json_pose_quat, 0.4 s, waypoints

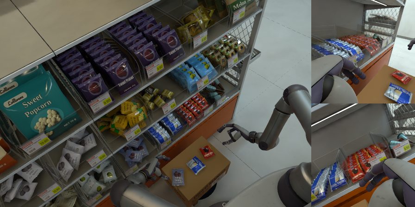R 460 -217 103, 34 80 -49, 92 -39 0, 66, tips 16 10 137, 26 93 138, 5 93 138, -11 31 88. L 484 150 85, -30 -59 -75, -86 51 -6, 89, tips 17 1 137, 27 -104 138, 6 -104 138, -11 -31 88. Camera 26 344 1327, 56 -24 -79, -51 -85 -10
{"right": {"position": [0.460, -0.217, 0.103], "rotation": [0.279, -0.721, -0.478, -0.418], "gripper": 0.066, "thumb": [0.016, 0.010, 0.137], "index": [0.026, 0.093, 0.138], "middle": [0.005, 0.093, 0.138], "ring": [-0.011, 0.031, 0.088]}, "left": {"position": [0.484, 0.150, 0.085], "rotation": [0.294, 0.452, -0.818, 0.200], "gripper": 0.089, "thumb": [0.017, 0.001, 0.137], "index": [0.027, -0.104, 0.138], "middle": [0.006, -0.104, 0.138], "ring": [-0.011, -0.031, 0.088]}}

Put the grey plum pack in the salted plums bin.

{"right": {"position": [0.466, -0.180, 0.036], "rotation": [0.277, -0.645, -0.612, -0.364], "gripper": 0.067}, "left": {"position": [0.466, 0.128, 0.037], "rotation": [0.332, 0.406, -0.827, 0.204], "thumb": [0.017, 0.002, 0.137], "index": [0.027, -0.104, 0.137], "middle": [0.005, -0.104, 0.138]}}
